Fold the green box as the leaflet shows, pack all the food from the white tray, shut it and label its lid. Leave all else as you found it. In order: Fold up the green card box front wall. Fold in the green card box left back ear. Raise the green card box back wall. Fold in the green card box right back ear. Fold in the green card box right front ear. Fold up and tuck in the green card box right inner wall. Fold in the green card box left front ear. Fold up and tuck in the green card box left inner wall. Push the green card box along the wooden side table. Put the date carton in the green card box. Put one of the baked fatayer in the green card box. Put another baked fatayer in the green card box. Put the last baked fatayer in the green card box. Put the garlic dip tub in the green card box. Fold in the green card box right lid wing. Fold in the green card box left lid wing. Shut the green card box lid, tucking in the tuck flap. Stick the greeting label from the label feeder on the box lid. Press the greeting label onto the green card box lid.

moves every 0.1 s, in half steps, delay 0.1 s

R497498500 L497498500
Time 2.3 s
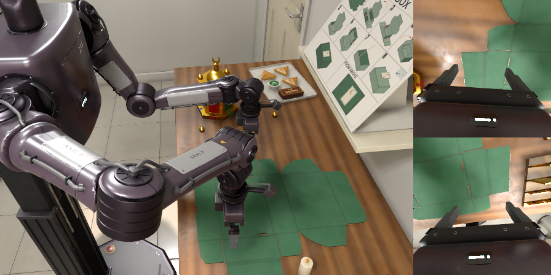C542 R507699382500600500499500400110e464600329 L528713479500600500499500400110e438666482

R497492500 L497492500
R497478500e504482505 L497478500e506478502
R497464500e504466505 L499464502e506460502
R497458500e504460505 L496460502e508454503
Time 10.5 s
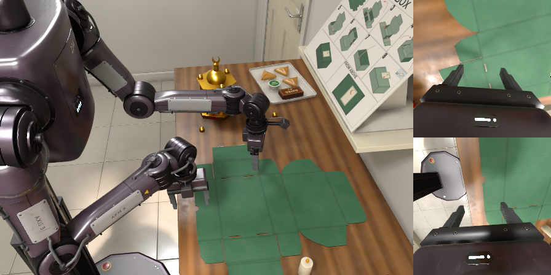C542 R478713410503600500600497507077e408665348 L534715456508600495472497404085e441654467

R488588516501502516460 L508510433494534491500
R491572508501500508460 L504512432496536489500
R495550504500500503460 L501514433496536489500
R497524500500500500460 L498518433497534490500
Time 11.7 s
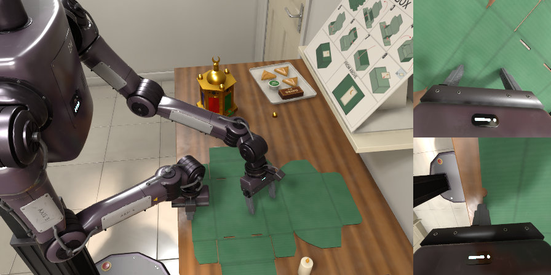C542 R476732413493600499600507507000e410665357 L535732424517596480422500437085e447650462

hold
R488484499 L482496497
R476472499500502500500 L471482495500500500500
R478492499 L475496496
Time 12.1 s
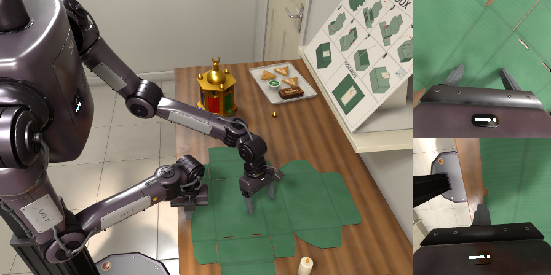C542 R474731413492600499599508507000e409665357 L533731423516597480422500437085e445651462

R486518499 L486518499
R493518500 L493520502
R500506500
hold
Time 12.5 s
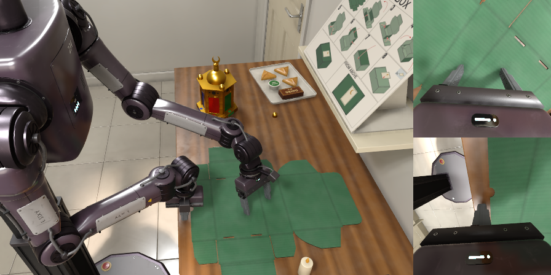C542 R471732413493600499600507506000e408665355 L531732423517596479422500437085e443653463

hold
hold
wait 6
R503500500
hold
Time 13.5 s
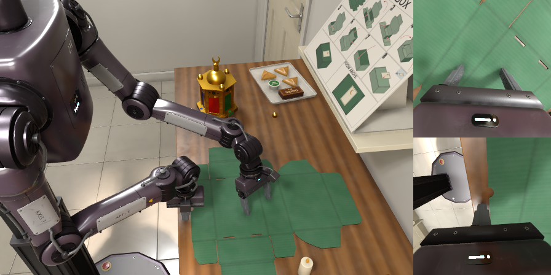C542 R472733413493600499600507506000e408665356 L531732423517596479422500437085e443653463

hold
hold
R506502502501500496500 L493522502
R513504502502500494500 L490526503
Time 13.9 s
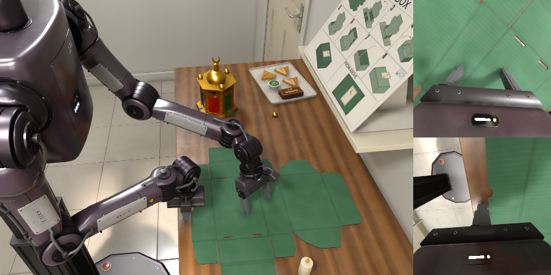C542 R473733413493600499600507506000e408665356 L531732423517596479422500437085e443653463

R517504500501500496500 L489528502
R517502500
R516502499
R516500499
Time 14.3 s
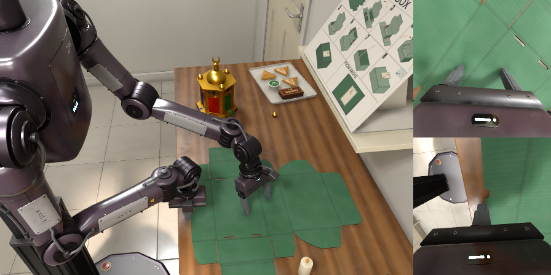C542 R474733414495600500600505506000e410665356 L531732423518596479422500437085e443653463

R513494500
R516486499
R516474499
R519466502
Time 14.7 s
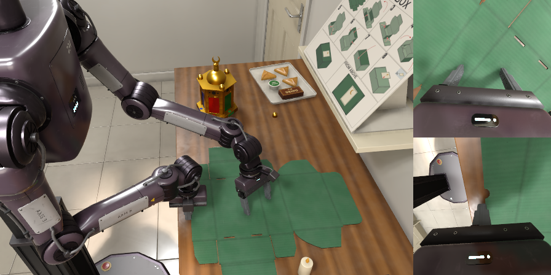C542 R475732413494600499600506506000e410665356 L531732423518596479422500437085e443653463

R523462503
R526460502
R514470501503500490500
R496488499502500484500
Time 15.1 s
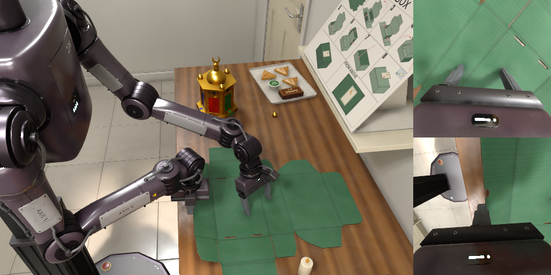C542 R477724413495600499600505506000e410665357 L531732423518596479422500437085e443653463

R481518498502500481500 L486528502503502502500
R474542498502500481500
R484544498502500484500
R498534499502500484500
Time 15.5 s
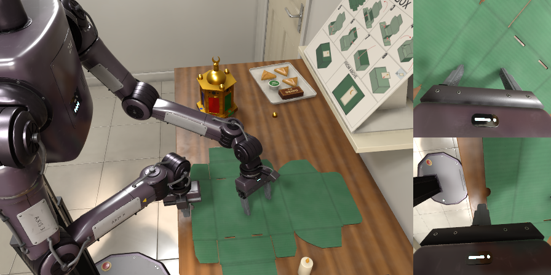C542 R473729413509600501599491506000e409665347 L531732423517596479422500437085e443653463

R513516502502500481500
R519502502501500476500
R516486502501500468500e551484449
R512474501504500465500e568476446
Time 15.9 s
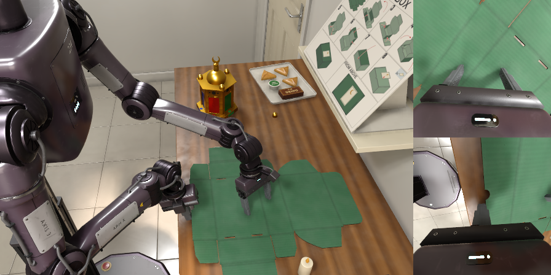C542 R475732413525597501597475506000e415663338 L531732423517596479422500437085e443653463

R512472504505500464500e585470457
R513476502504502465500
R523472503503502470500
R534468501501500476500
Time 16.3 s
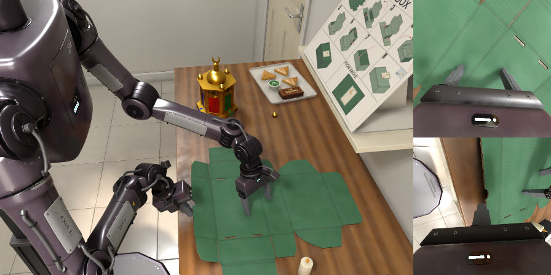C542 R478727414550587503587450505000e433657329 L531732423517596479422500437085e443653463

R550466503501500486500
R565468504
R572478504
R573490503
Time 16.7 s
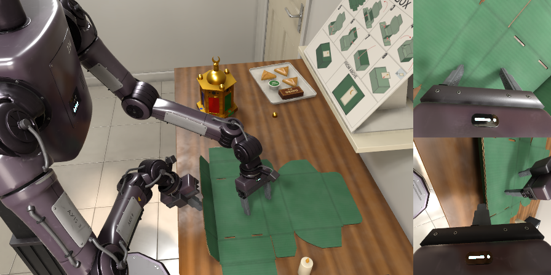C542 R488720414557582504582443505000e441654329 L531732423518596479422500437085e443653463

R570508503
R568522504
R560534503498500506500
R552542501499500512500
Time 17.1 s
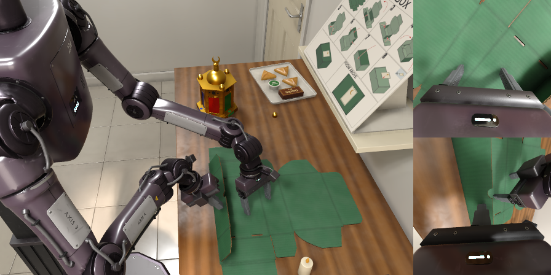C542 R502722415556582504582443505000e438656332 L531732423517596479422500437085e443653463

R534546501500502510500
R526554499499502504500
R521552499
R520548497499500504500
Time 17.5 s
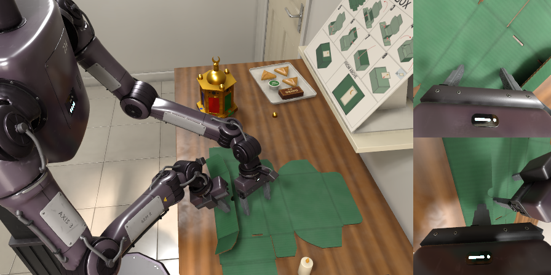C542 R506726416553585504585447505000e436659338 L530732422518596479422501437084e444652463

hold
hold
hold
hold
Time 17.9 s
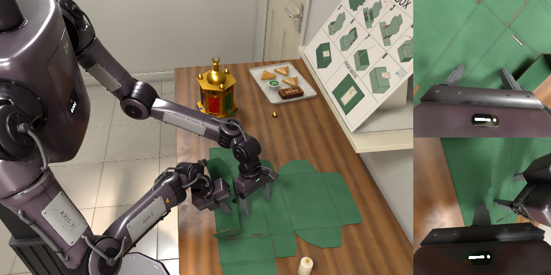C542 R507729416552585504585448505000e436659339 L530732422518596479422500437084e443653463

hold
hold
hold
hold
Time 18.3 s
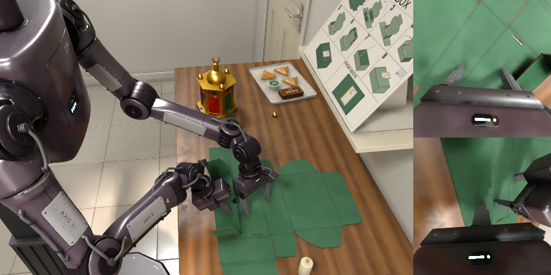C542 R507729416552585504585448505000e435659339 L530732422518596479422500437084e443653463

R500502497499500494500
R485476496499500492500
R470462497500500507500
R461454498499500524540
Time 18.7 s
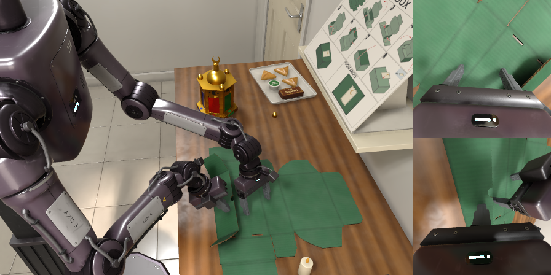C542 R505725415554584503584446505000e437658336 L530732422517596479422500437084e442653463

R466452505497500530540 L494528505
R473454512498500529540 L494522505500500503500
R476458519498500526540 L494496511495488504500
R475464523498500526540 L496466519488474506500
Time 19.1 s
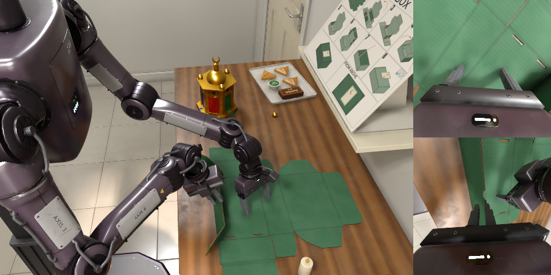C542 R498715417536593503593464505019e428661340 L530732422517596479423499436085e443653463

R474478531499500522534 L499448534485468506500
R476494532500500517500 L496446545486468505500
R486500519500500510500 L495460554488468506500
R492500507499500504500 L498468559487470508500
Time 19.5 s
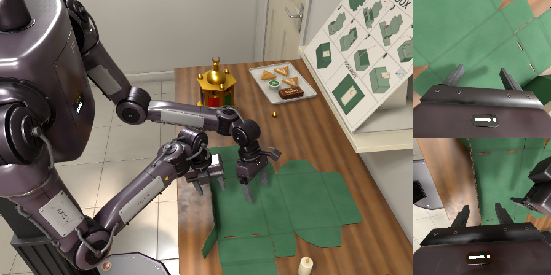C542 R494711423521598502598479506060e424664352 L530722431518595473441489420085e436657463

L501472561485470506500
L501474561485468506500
L500474563487468508500
L500472566488468506500
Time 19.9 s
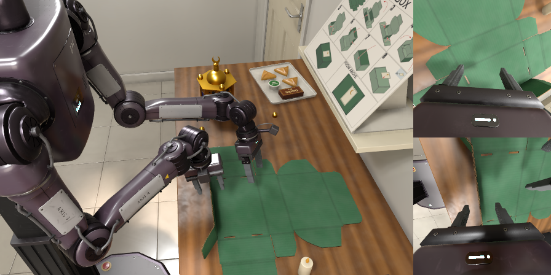C542 R494711423520598501598480506060e424664353 L531716445520592467462476410085e433658460

L502472564486468505500
L503476565485470506500
L512486564487470508500
L521498561488470506500
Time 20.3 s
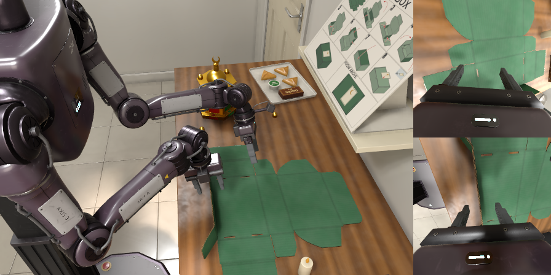C542 R493711424520598501598480506060e424664353 L532711460524589462486465407085e435657457

L525510554489472504500
L525516544492476504500
L513510522496488502500
L502502507
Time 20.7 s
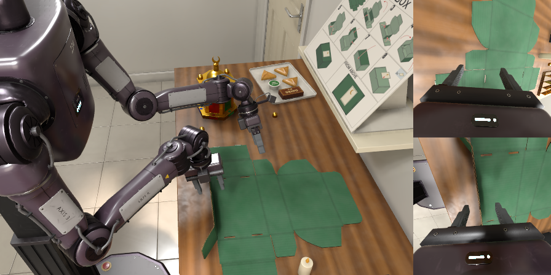C542 R494711424520598501598480506060e424664353 L537713471528588461505458410085e441654462

L497498498500500500500
hold
hold
hold
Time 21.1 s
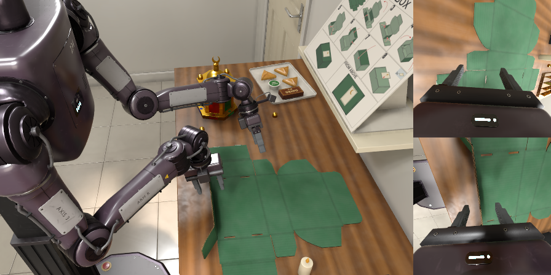C542 R494711423520598501598480506060e424664353 L537713471528587460505457410085e441654463

hold
L497498498
R498500496 L496498495
hold
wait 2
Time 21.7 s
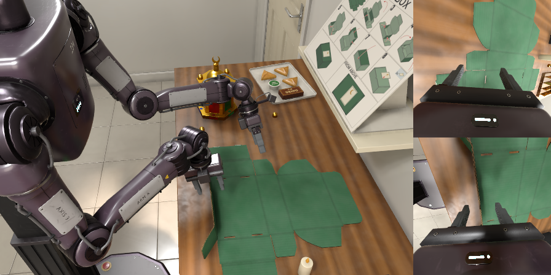C542 R494711423520598501598480506060e424664353 L537713470528587461505457410085e441654462

R498526499500500500490 L497498500500498500500
R500552497500498503500
R500560497499498504500 L497498498
R498554499499500504500
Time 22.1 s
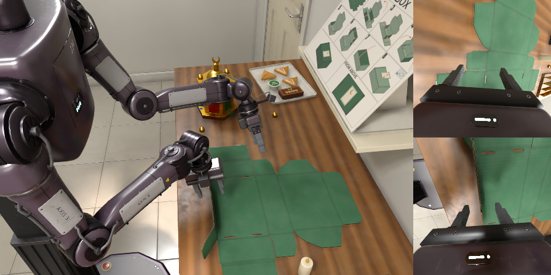C542 R494717423519598501598481506060e424664354 L537713471528587461506457410085e441654462

R498532499
R498510499
hold
R497498498500500500460
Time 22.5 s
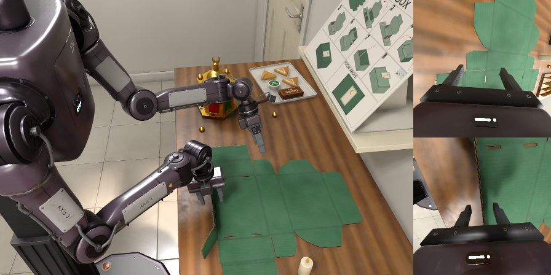C542 R494725423517599501598483506050e424664355 L537713471528587461506457410085e441654462

R500498497500500500460
R500498497500500500464
R498498499
hold
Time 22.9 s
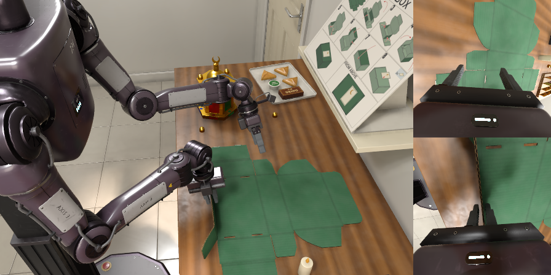C542 R494725423517599501598483506007e424664355 L537713470528587461506457410085e441654462

hold
R498498499
R500482497
R501464498501500498500 L500500497
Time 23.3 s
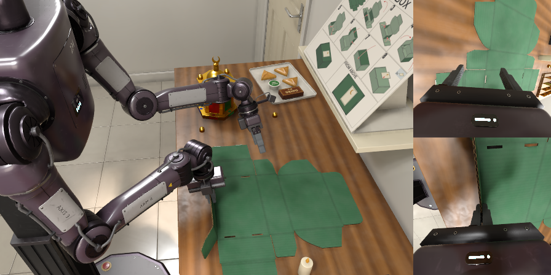C542 R494724423516599501598484506002e424664355 L537713470528587461506457410085e441654462

R501454498 L503514490
R500452497 L508530483
R500454497 L509536482
R500458500 L510536483
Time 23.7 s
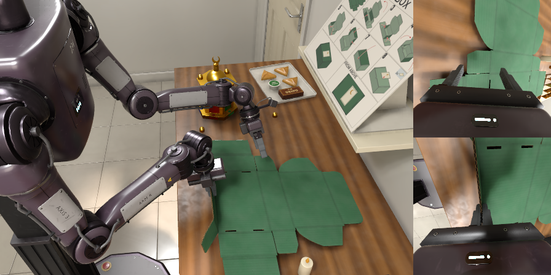C542 R495714423517599501598483506002e424664355 L539718468528587461506457410085e441654464

R500472500 L512536481
L510534483
L504520481
R498502499 L499504482
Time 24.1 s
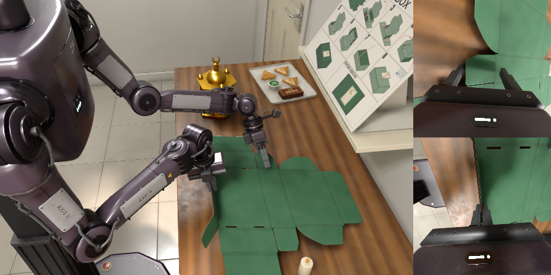C542 R495710423517599501598483506002e424664356 L542726465528588461506457410085e443653467

R497518498 L496496485
R496536499 L497496490
R496546499
R496544499 L499496492
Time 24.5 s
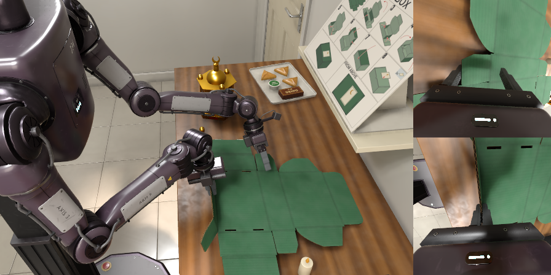C542 R494715423517599501598483506002e424664355 L542726462529587461506458410085e443653466

R496544499 L499496492
R496542499500498500500 L497494490
R497526498 L498482486
L499470479503500500500
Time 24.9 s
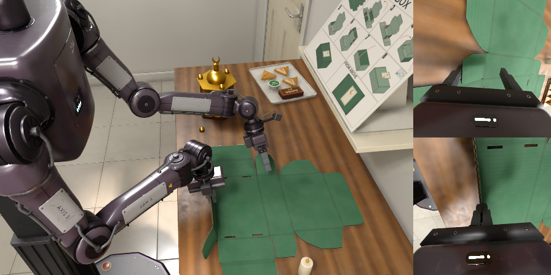C542 R494725423517599501598483506003e424664355 L542725461528587461506457410085e443653465

L501474473517500500500
L503486470529500502500
L502494471526500502500
L500498477522500501500
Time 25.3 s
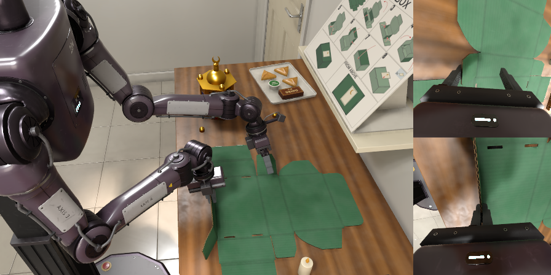C542 R494725423517599501598483506002e424664355 L542721455528592474506471405085e440655463

L500502483520500500500
L499502484519500502500
L500502483519500502500
L502504484520500500500
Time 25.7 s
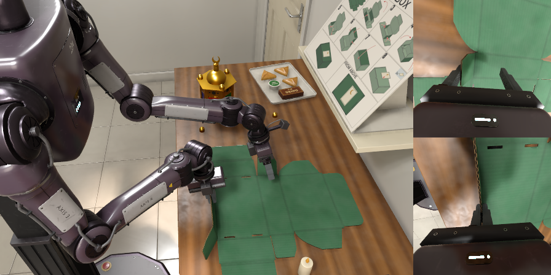C542 R494725423517599501598483506002e424664355 L543721451526596488507486401085e439655464

L501506486519500502500
L500504487517500500500
L500500493510500500500
hold
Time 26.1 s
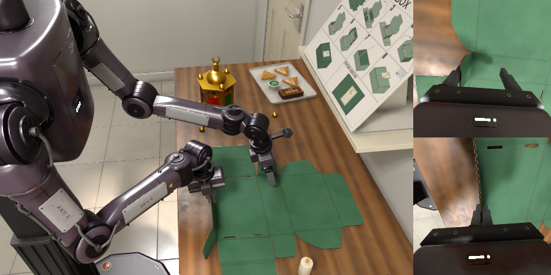C542 R494725423517599501598483506002e424664355 L543723448526597501507499400085e441654466

L498498499
hold
L497498500500500500497
L500498507
L501498516
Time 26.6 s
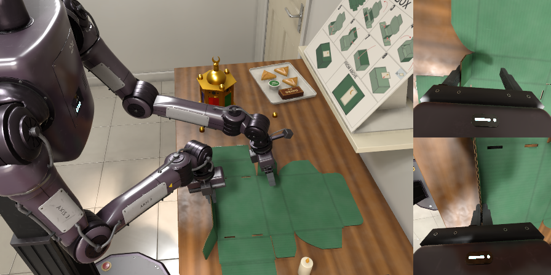C542 R494725423517599501598483506002e424664355 L543723449526597501507500400085e442654466

L500498520
L500498520
L500498520500500500497
L501496518
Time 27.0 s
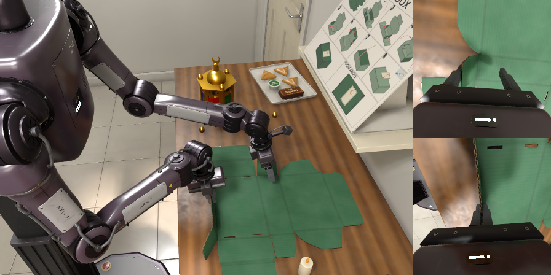C542 R494725423517599501598483506002e424664355 L544723453526597501507500400079e442654467

L501496518501500498497
L500498517
L499498512500500500497
hold
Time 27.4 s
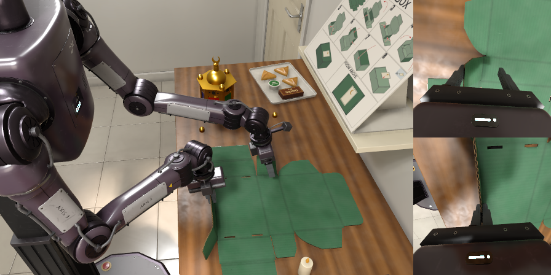C542 R494725423517599501598483506002e424664355 L544723457526597502507500400073e441654469

L498498499500500500497
hold
L498498499500500500497
hold
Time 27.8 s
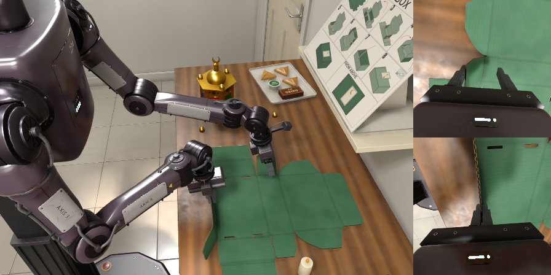C542 R494725423517599501598483506002e424664355 L544722457526597502507500400067e442654469

L498498499500500500497
hold
L498500499500500500497
hold
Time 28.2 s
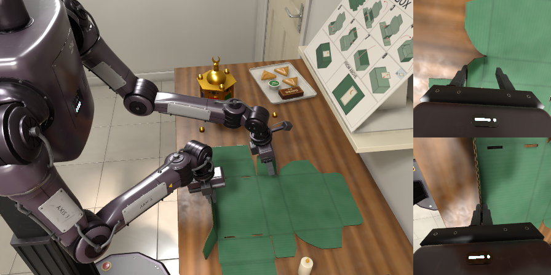C542 R494725423517599501598483506002e424664355 L544722457526597502507500400062e442654469

L498498499500500500497
hold
L498498499500500500497
hold
